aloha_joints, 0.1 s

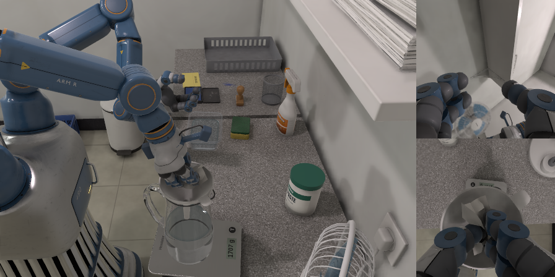R joints 10 14 13 106 -35 45 115, 502 -243 267, 34 -3 -94, -9 -100 -1, 0, tips 0 -9 116, 16 6 119, -17 4 118. L joints 26 55 31 133 136 98 -58, 503 47 300, 79 -33 52, -57 -7 82, 40, tips 0 32 116, 15 -31 118, -15 -30 118. Torso joints 176. Camera 523 -755 782, 4 77 -63, 100 -5 0
[0.449, 0.962, 0.538, 2.318, 2.378, 1.717, -1.019, 0.35, 0.000, 0.032, 0.116, 0.015, -0.031, 0.118, -0.015, -0.030, 0.118, 0.178, 0.246, 0.220, 1.852, -0.610, 0.786, 2.011, 0.00, 0.000, -0.009, 0.116, 0.016, 0.006, 0.119, -0.017, 0.004, 0.118, 0.176]

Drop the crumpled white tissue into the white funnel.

[0.449, 0.963, 0.538, 2.318, 2.378, 1.717, -1.018, 0.35, 0.000, 0.033, 0.116, 0.015, -0.031, 0.118, -0.015, -0.030, 0.118, 0.178, 0.246, 0.220, 1.851, -0.610, 0.787, 2.011, 0.22, 0.000, -0.028, 0.117, 0.015, 0.027, 0.118, -0.015, 0.026, 0.119, 0.176]
